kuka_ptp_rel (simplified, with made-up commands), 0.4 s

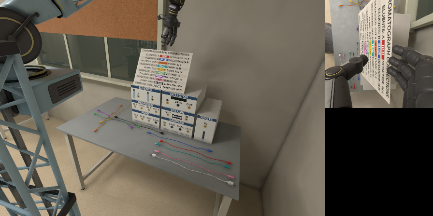R joints 32 53 15 52 4 74 -9, 891 -321 678, 15 23 -96, 96 -27 9, 49, tips 0 -38 176, 30 38 177, 0 34 178, -30 33 178. Torso joints 895. Base. Camera -340 -492 774, 88 13 -45, 16 -99 4

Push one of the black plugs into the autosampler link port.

PTP_REL {A1 2.19, A2 -11.92, A3 1.08, A4 21.49, A5 -0.38, A6 -9.61, A7 0.67}
GRIP(48.2)
SET_thumb({thumb_x 0.0, thumb_y 3.3, thumb_z 0.2})
SET_index({index_x 0.0, index_y -1.3, index_z 0.7})
